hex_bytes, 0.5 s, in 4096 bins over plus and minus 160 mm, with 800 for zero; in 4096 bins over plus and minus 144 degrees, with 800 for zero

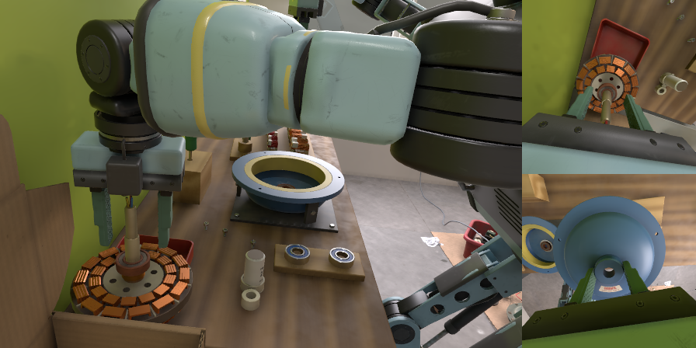R 99 114 990, 0 100 0, -11 0 99, 49. L -126 277 401, -1 100 1, 100 1 8, 56. Base. Camera 387, 4 42 91, 100 -9 0

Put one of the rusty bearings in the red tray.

800800800800800800A58C22A817A38008008007CF800800800
